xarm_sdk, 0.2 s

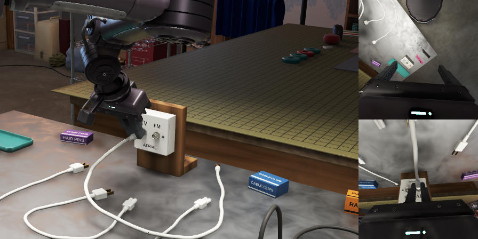R 488 -534 111, 41 -40 -82, 70 72 0, 12. L 541 -38 409, 0 0 -100, 0 100 0, 110. Camera -655 -330 509, 92 -24 -30, -24 -97 4
right.set_servo_cartesian([487.7, -533.8, 110.6, -180.0, 35.3, 135.8])
right.set_gripper_position(93)
left.set_servo_cartesian([541.3, -38.4, 408.9, 180.0, 0.0, -180.0])
left.set_gripper_position(850)

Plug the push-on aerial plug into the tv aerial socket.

right.set_servo_cartesian([495.2, -541.4, 110.3, -180.2, 36.1, 135.4])
right.set_gripper_position(1)
left.set_servo_cartesian([542.5, -39.9, 408.0, 179.9, 0.0, -180.0])
